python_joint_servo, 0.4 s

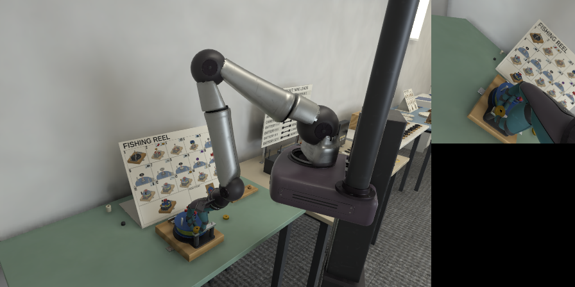R joints -24 66 9 128 44 -55 5, 379 114 108, 4 -1 -100, 95 -32 4, 18, tips 15 29 124, 24 62 126, 6 62 125, -10 42 57, -22 41 51. Torso joints 939. Base. Camera 17 856 732, 36 -86 -35, -91 -41 6
arm.servo_j([-0.419, 1.150, 0.166, 2.229, 0.773, -0.960, 0.084])
arm.gripper.move(0.018)
arm.move_thumb(0.015, 0.029, 0.124)
arm.move_index(0.024, 0.062, 0.126)
arm.move_middle(0.006, 0.062, 0.125)
arm.move_ring(-0.010, 0.042, 0.057)
arm.move_little(-0.022, 0.041, 0.051)
torso.move(0.939)
base.move(0.000, 0.000, 0.000)

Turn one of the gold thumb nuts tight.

arm.servo_j([-0.387, 1.162, 0.337, 1.935, 1.761, -1.006, -0.009])
arm.gripper.move(0.003)
arm.move_thumb(0.016, 0.041, 0.120)
arm.move_index(0.023, 0.056, 0.124)
arm.move_middle(0.007, 0.058, 0.123)
arm.move_ring(-0.011, 0.042, 0.057)
arm.move_little(-0.022, 0.042, 0.050)
